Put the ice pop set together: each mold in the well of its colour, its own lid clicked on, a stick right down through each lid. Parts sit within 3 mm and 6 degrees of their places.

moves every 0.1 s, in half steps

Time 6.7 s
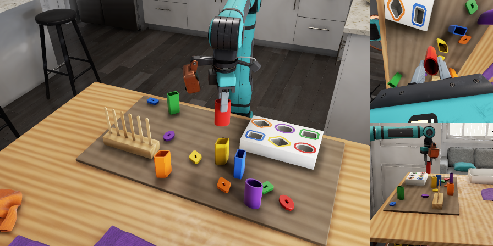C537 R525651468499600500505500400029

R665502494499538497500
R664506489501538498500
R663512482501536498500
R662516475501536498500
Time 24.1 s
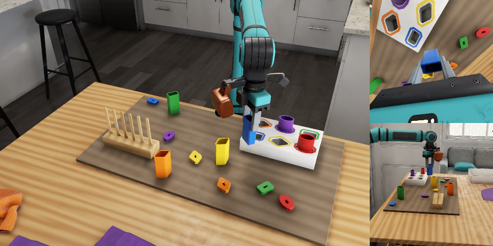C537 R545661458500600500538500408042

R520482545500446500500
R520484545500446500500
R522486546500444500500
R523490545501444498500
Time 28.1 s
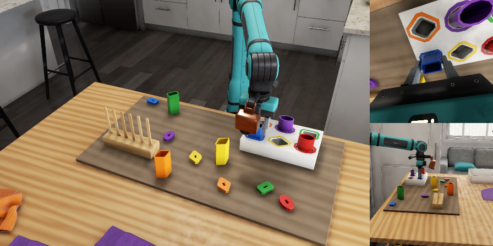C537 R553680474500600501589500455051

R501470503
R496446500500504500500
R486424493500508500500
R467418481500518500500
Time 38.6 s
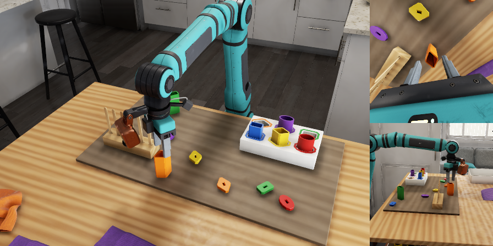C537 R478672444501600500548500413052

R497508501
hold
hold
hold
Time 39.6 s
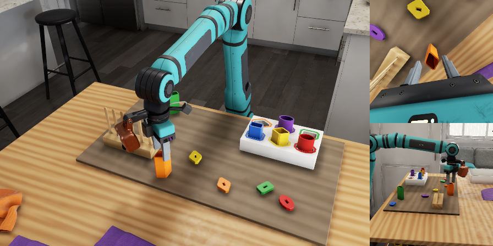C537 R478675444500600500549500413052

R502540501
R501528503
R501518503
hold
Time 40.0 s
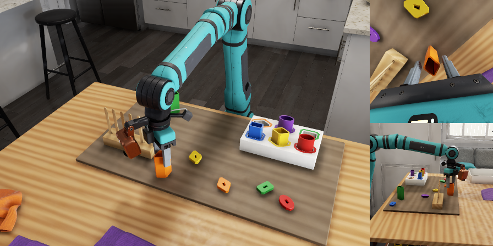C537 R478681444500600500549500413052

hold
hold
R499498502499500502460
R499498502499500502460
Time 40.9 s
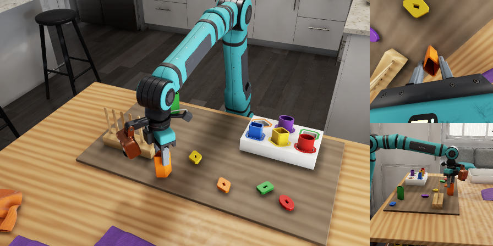C537 R478681444500600500548500413036

R541440525500512500500
R566424539500522500500
R589418555500530500500
R606418565500536500500
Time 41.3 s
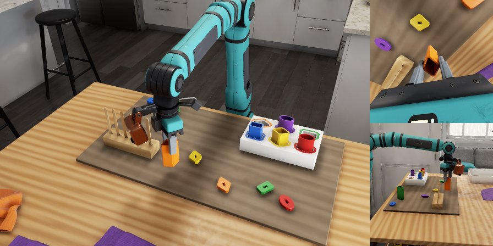C537 R486672448500600500540500409036

R617426571500538500500
R622432573500540500500
R626440575500542500500
R628444576501542498500
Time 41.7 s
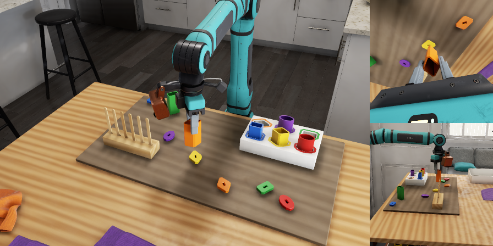C537 R504661458499600500521500402036

R629452577501544498500
R633456579501544498500
R633462579501544498500
R635468579500544500500
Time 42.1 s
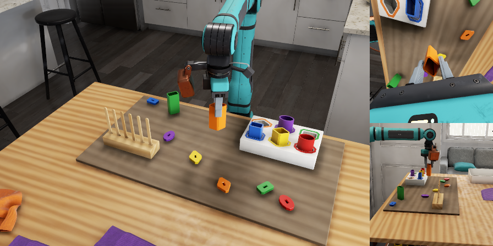C537 R521655468499600500501500400036

R635478579498544499500
R637488580498546499500
R636504582499544497500
R630520580501544498500
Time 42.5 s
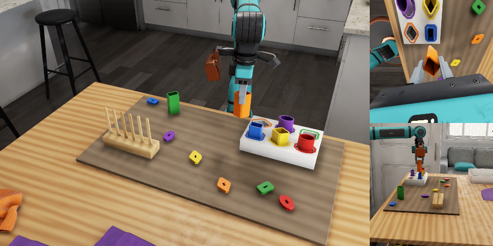C537 R544652481499600499475499403036

R613544569501538498500
R592562554501530498500
R562566537501520498500
R536558522
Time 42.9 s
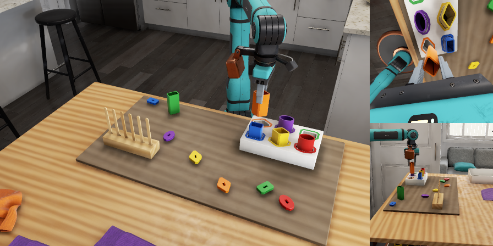C537 R559660489499600500458499409036

R517540511
R506526505
hold
R503506504
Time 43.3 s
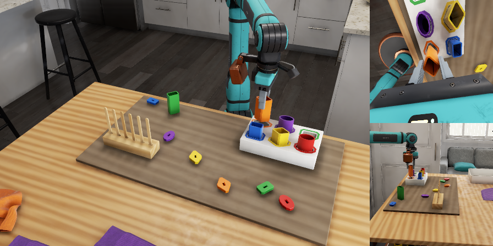C537 R561665491500600500456500410036

hold
hold
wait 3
R500510500
R500524500499500497500
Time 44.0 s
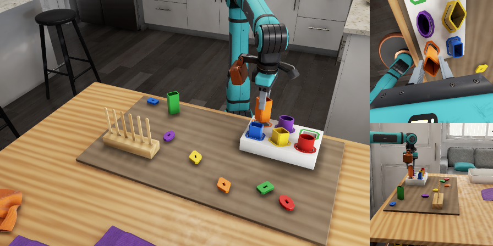C537 R562666491500600500456500410036

R500538500
R502544501
R501552503
R501556503
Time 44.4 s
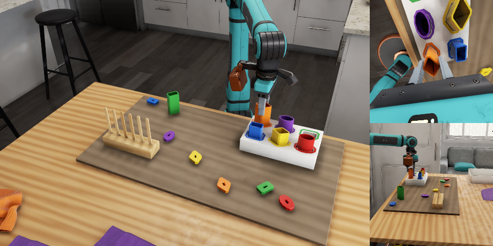C537 R562671490501600500456500410036

R501550503
R501538503
hold
hold
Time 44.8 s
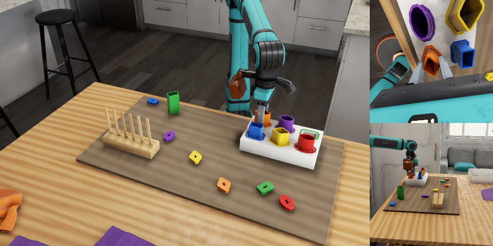C537 R562679491501600500456500410036

hold
hold
hold
R499500502500500500510
R499500502500500500508
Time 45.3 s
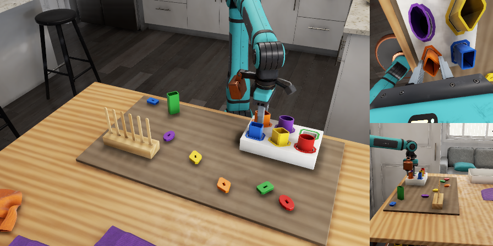C537 R562680491501600500456500410045

hold
hold
R502494501
R502478501
R498458504
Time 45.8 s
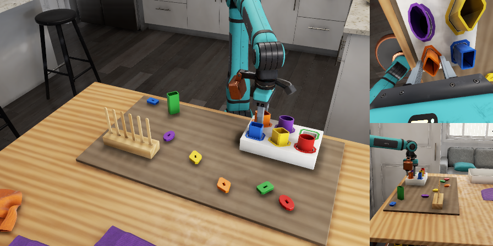C537 R562679490501600500456500410044

R487434509500496500500
R468422520500490500500
R434422534500480500500
R404434551500470500500
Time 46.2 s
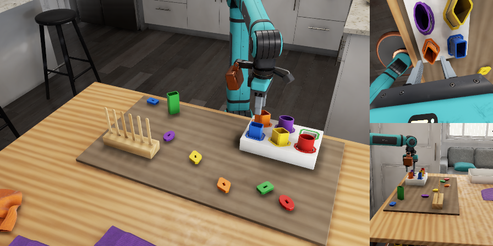C537 R558669492501600500460500408044

R378450563499462502500
R365466570499458502500
R359478573499456502500
R357488574501454503500
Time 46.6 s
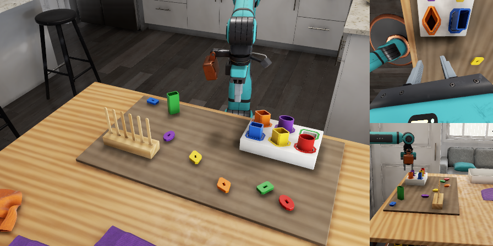C537 R539663502501600499479500402044

R356494576501454503500
R356500576501454503500
R356506576501454503500
R355512574501454503500
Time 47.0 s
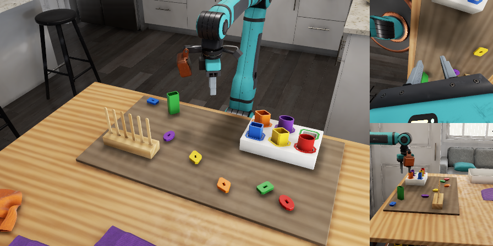C537 R518662513501600500503500400044

R355518574501456503500
R357524573501456503500
R365532570501458503500
R380540564501462503500
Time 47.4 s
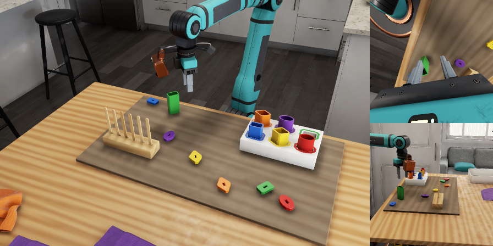C537 R496665523501600500525500403044

R409542549501470503500
R439540534501480503500
R466532519
R484524510
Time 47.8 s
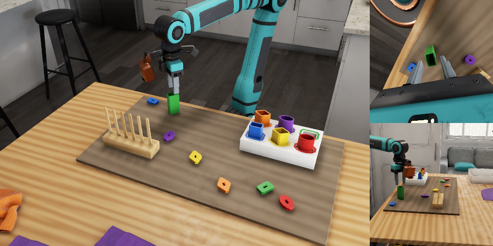C537 R485672530501600500538500407044

R494514504499498502500
R499508502
hold
hold
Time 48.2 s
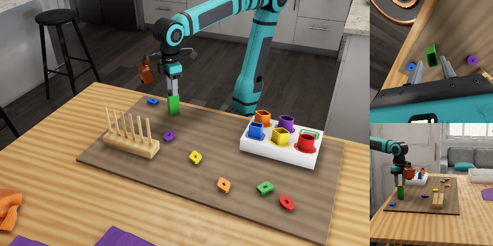C537 R484674530500600500539500408044

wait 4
R502498501
hold
hold
R503516499
R504532497500502500500
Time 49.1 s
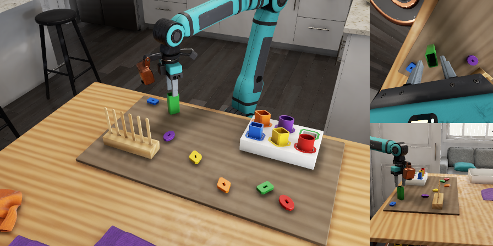C537 R484675530500600500539500408044

R504542497
R503540499
R502528501
R502518501
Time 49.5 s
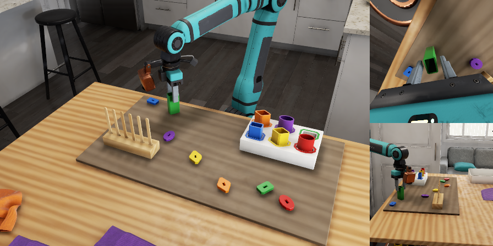C537 R484680529500600500538500407044

R502508501
hold
hold
R501500503500500500460
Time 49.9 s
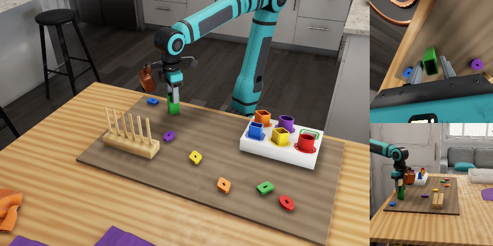C537 R484681529500600500538500407044

R501498503500500500460
R501498503500500500460
R502498501500500500475
R502496501
R508482497500502500500
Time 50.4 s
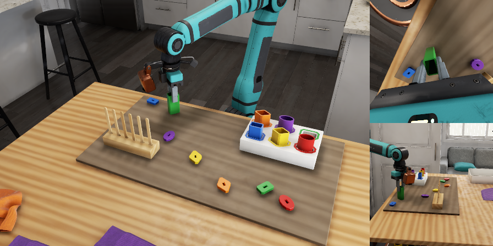C537 R484681530500600500538500407025

R520466492500504500500
R544446479499510502500
R571432468500514500500
R595426455500520500500
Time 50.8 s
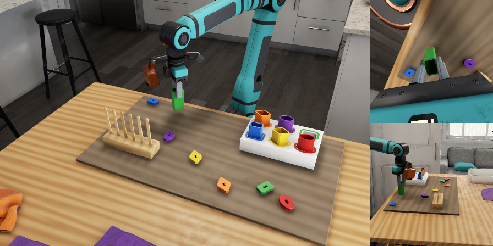C537 R491674526499600500533500406025

R612428448498522499500
R621432444498526499500
R629438441498526499500
R632442440499528497500
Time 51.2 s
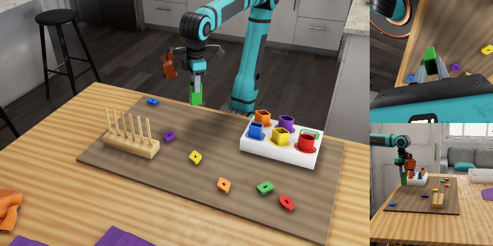C537 R508664517499600500521500402025

R633446438499528497500
R635450437499528497500
R636454435499528497500
R636458435501528498500
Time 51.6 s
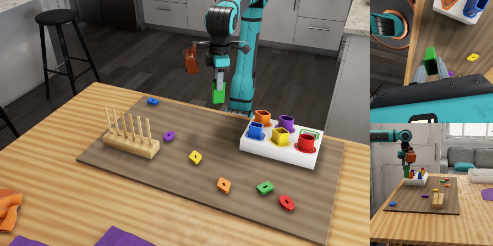C537 R525657509499600500508500400025

R638462436501530498500
R639466435501530498500
R641468435499530497500
R642474434499530497500
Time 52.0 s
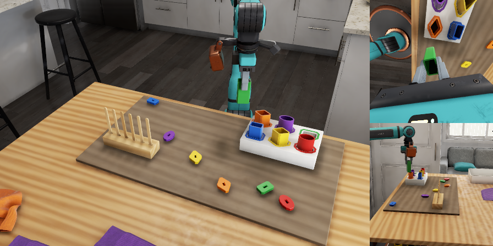C537 R548652497499600500491500400025

R642478434499530497500
R642484434499530497500
R642490434499528497500
R642498434498528499500
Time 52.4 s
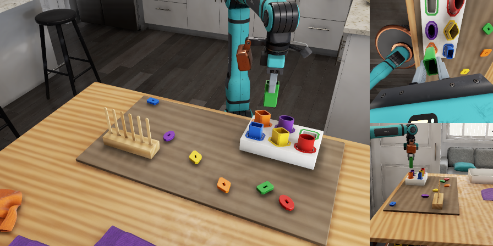C537 R569649487499600500476500403025

R642508434500528500500
R639524435501530498500
R630542439501528498500
R610562449499524497500
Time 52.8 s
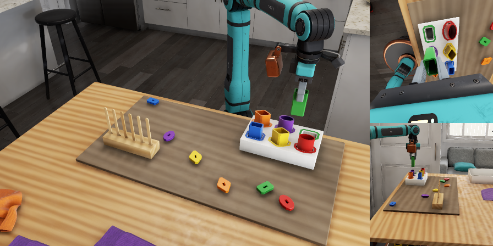C537 R589653477499600500462500408025

R586576462499518497500
R554572475
R530560488
R513538495
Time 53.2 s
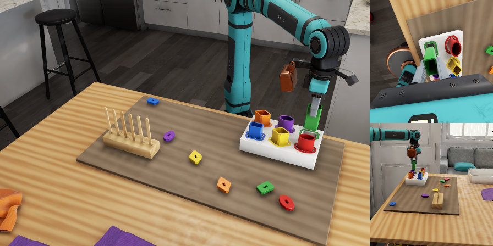C537 R597663473500600500456500410025

R504524500500502500500
R502512501
hold
hold
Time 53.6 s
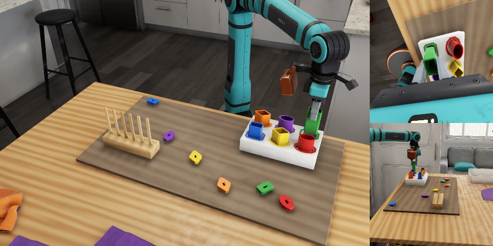C537 R598666473500600500456500410025

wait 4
R498498504
hold
hold
R498508504498500499500
R497518505
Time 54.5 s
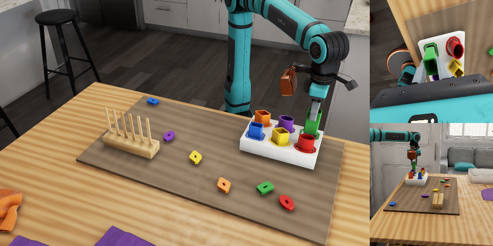C537 R598667473500600500456500410025

R497526505
R498528504498502499500
R501536503
R501546503
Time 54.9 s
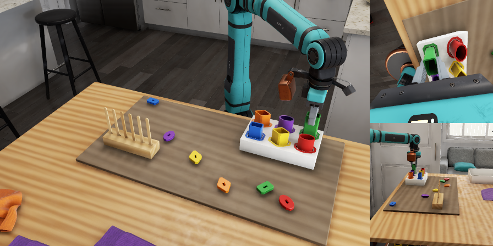C537 R597672473501600500455500411025

R501550503
R498546504
R498534504
R498522504
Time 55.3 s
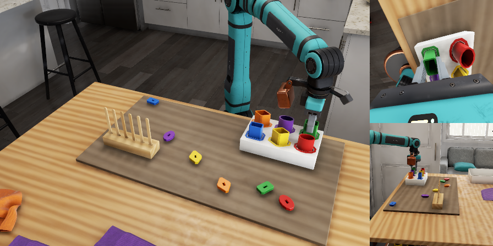C537 R597679473501600499455500411025

hold
hold
R501502503
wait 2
R501502503501500498510
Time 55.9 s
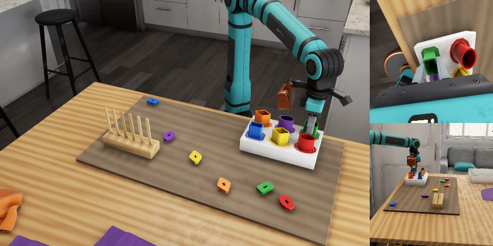C537 R597680473500600499455500411025

R499502502501500498509
R499500502
hold
R501486503
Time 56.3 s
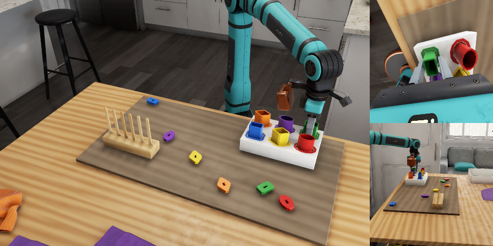C537 R597680473501600500455500411034

R501470503
R495446497500496500500
R486422488500490500500
R468416469500480500500
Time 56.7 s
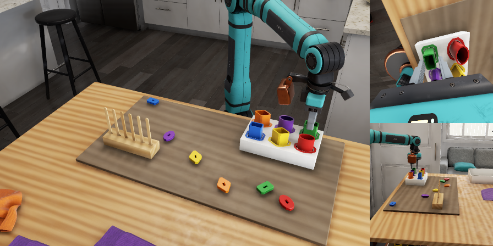C537 R596672472501600500457500410034

R450428447499468502500
R435452428499458502512
R424476418499450502500
R420496414500448500500
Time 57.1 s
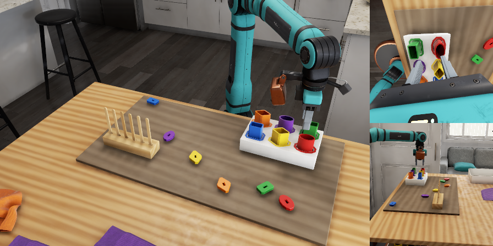C537 R589665463501600500474500403046

R418510413500446500500
R418522413500446500500
R418530413497446501500
R418538413497448501500
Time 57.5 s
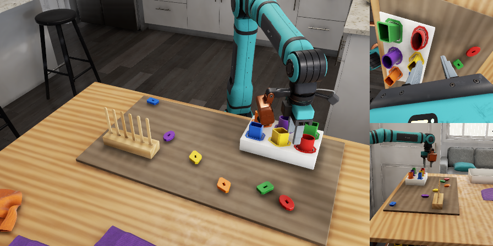C537 R575669448501600501505501400046

R418544413497448501500
R418552413499448502500
R416560412499446502500
R422566415499450502500
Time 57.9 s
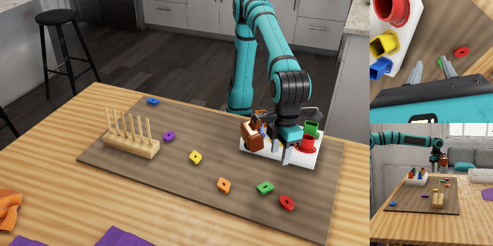C537 R564676436501600501529500404046

R430572425497454501500
R444568441497464501500
R463558462497476501500
R477542478499486502500
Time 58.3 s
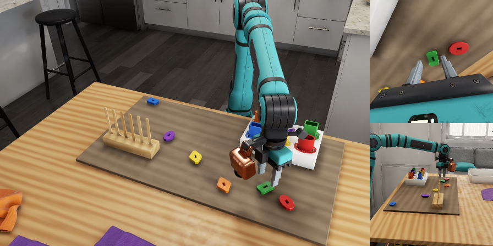C537 R554687425500600500549500413046

R490526493
R495514497
R497506501
R499502502
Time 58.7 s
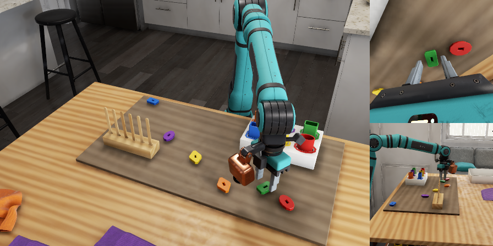C537 R553690425500600500551500414046

hold
hold
hold
R501510503
R501520503
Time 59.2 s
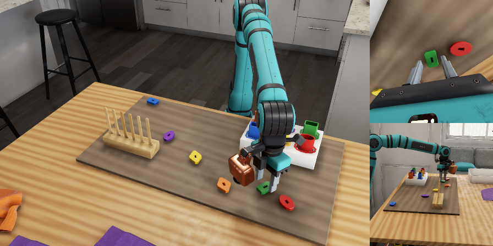C537 R553691425500600500551500414046

R501526503
R502524501
R501518503
R499512502
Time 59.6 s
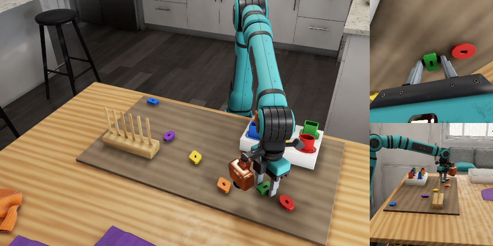C537 R553695424500600500551500414046

hold
R499500502
hold
R501496503498500499460
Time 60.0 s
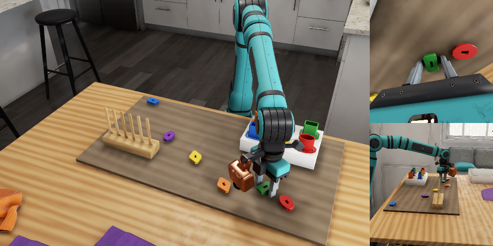C537 R553696424500600500551500414046

R501496503498500499460
R501496503498500499460
R499498502500500500471
R499498502
hold
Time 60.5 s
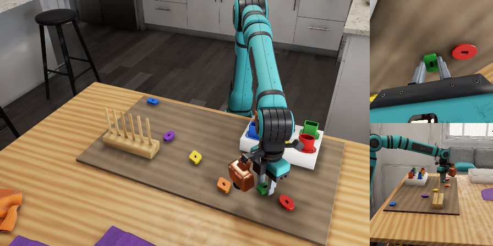C537 R553695424500600500551500414029

R500488504500502500500
R505470509500504500500
R514444520500510500500
R532416538500520500500
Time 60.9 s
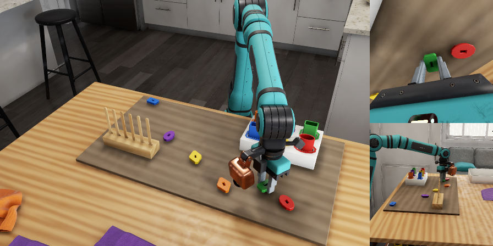C537 R554694425500600500550500413029

R550402558500532500500
R567396577500542500500
R575402588500550500500
R580412595500554500500
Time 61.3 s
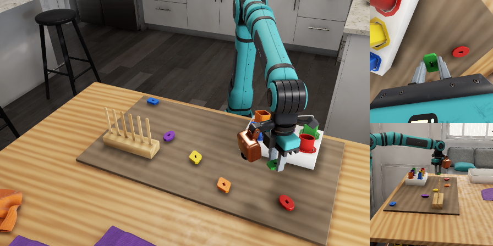C537 R561680433499600500536500407029

R584424597501554498500
R586432598501554498500
R585440600501554498500
R585448600501556498500
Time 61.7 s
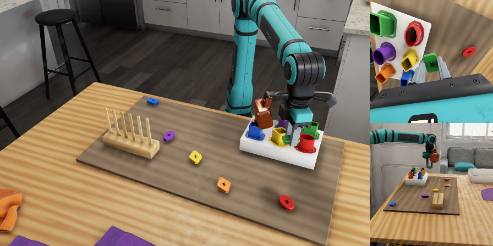C537 R575668448500600500504500400029

R585456600500556500500
R585464600500556500500
R582480596500554500500
R578496592501550498500
